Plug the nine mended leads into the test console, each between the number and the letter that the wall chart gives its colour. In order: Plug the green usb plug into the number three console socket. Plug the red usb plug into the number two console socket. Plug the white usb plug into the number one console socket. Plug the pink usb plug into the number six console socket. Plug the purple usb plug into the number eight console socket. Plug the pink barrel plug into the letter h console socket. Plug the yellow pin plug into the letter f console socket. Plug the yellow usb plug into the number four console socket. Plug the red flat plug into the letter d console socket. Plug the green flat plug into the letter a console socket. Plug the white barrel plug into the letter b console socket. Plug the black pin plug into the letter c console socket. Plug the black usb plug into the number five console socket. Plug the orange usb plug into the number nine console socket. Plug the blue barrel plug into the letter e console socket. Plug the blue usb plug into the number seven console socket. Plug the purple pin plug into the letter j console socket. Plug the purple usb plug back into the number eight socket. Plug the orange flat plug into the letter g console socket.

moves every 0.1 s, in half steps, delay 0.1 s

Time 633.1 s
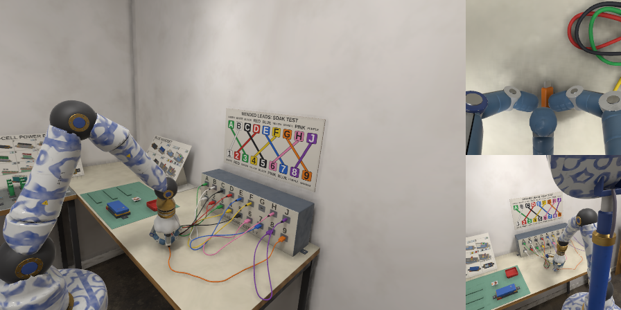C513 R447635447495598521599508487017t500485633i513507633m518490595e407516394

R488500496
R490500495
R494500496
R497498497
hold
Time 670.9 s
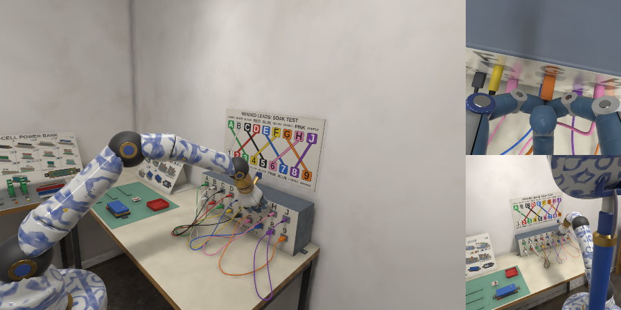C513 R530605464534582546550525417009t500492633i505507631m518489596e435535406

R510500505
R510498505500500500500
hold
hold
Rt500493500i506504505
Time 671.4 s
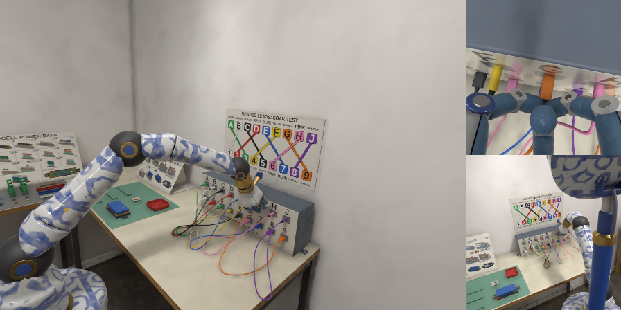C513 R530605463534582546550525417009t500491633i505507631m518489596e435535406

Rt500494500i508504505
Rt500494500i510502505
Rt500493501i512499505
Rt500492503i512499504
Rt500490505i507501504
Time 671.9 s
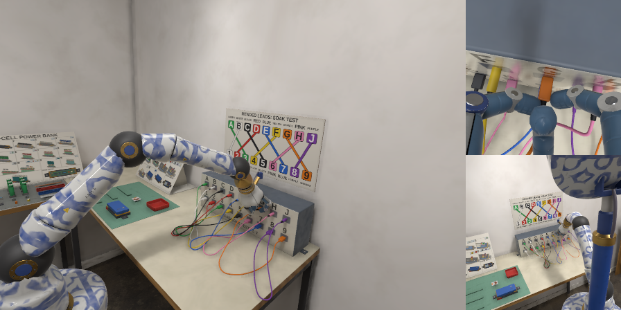C513 R530605464534582546550526417020t500487629i518508638m518489596e435535406

Rt500487508i501503503
Rt500485508i498503502
Rt500485508i499503502
Rt500494504i499501502
Rt500503501i498499501
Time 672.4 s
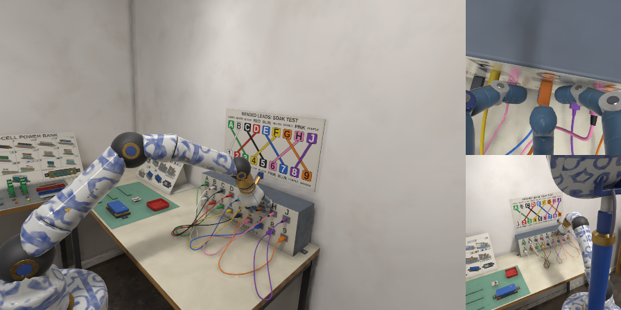C513 R531605464534582546550526417033t500470638i519512642m518489596e436536406

R500500500t500506500i497498501
Ri499498502
hold
Ri501500502
R497500499i502501502
hold
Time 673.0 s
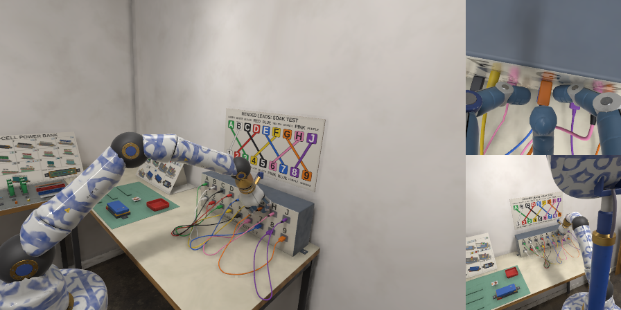C513 R531605464534582546550525417028t500476638i518511645m518489596e436536406

hold
hold
R489490487
R472482472
R453474460504502499500
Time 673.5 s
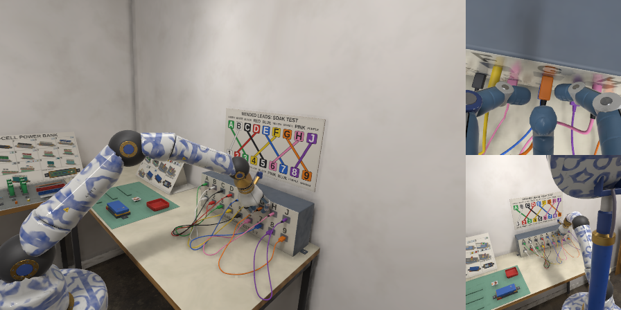C513 R528603461535582546550526417029t500476638i520511646m518489596e433532404

R436472455506504498500
R421464461511506494500
R413456473514506493500
R411448490519508489500
R413440507521510488500
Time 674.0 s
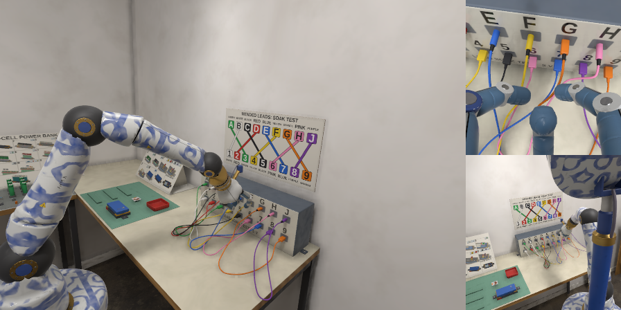C513 R508592454543573553547532418029t500476638i520511646m518489596e412517389

R416436516522512485500
R420438521522510485500
R434448518519508489500
R450460514514508491500
R467474510508506493500
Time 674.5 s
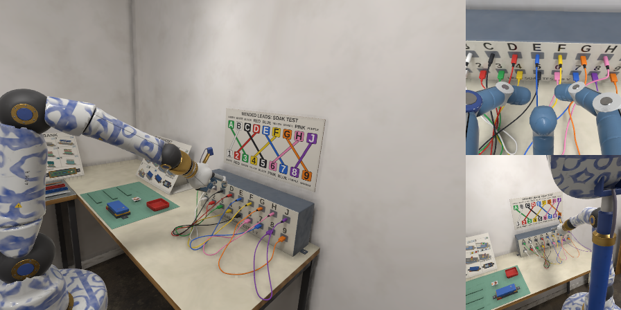C513 R489577458557556560544541420029t500476638i520511646m518489596e392511377

R479484508505502496500
R491492503504500499500
hold
hold
hold
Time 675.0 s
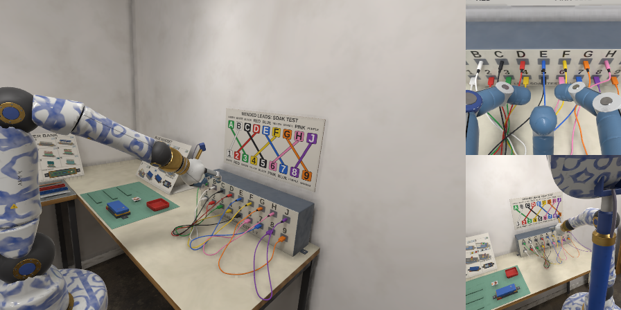C513 R487575459559553561544543421029t500476638i520511646m518489596e390511375

Rt500497501i503501501m498501505
Rt500485508i515509505m487508530
Rt500468511i529517505m456525552
Rt500451508i542524501m429541548
Rt500462502i534519497m430540525
Rt500477498i525514495
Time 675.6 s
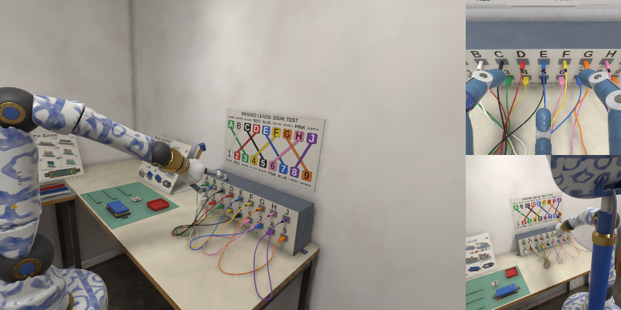C513 R487575459558553561544543421109t500429649i559534651m458524653e390511375

Rt500489497i512507496m471517494
hold
Rt500496499
hold
Rt500499500
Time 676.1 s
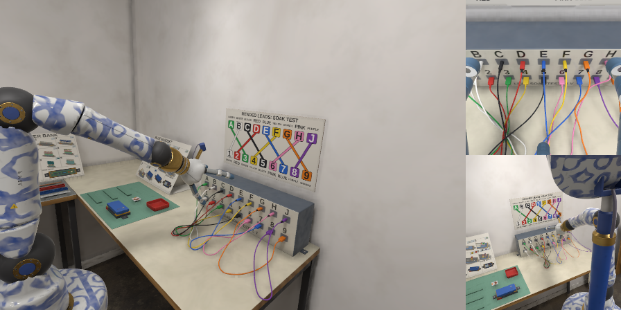C513 R487575459558553561544543421142t500418647i571540647m429541647e390511375

hold
Rt500501500
hold
hold
hold
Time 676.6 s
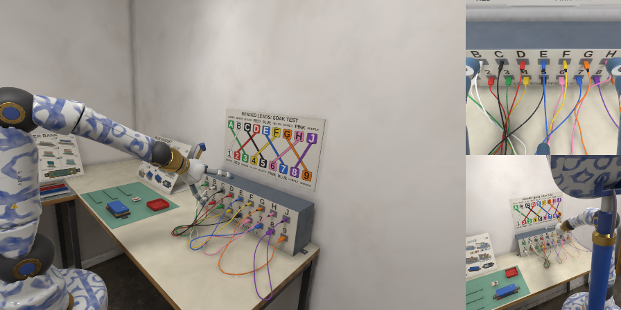C513 R487575459558553561544543421142t500418647i571541647m429541647e390511375

hold
hold
hold
hold
hold
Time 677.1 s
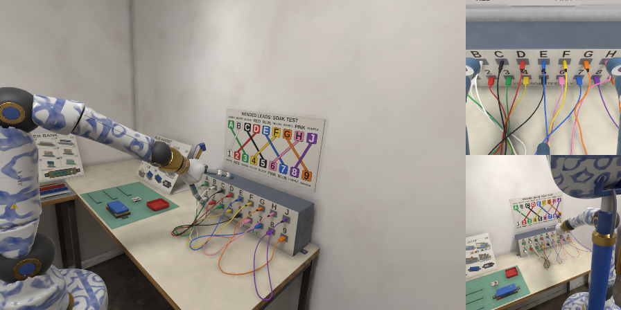C513 R487575459558553561544543421142t500418647i571541647m429541647e390511375

done
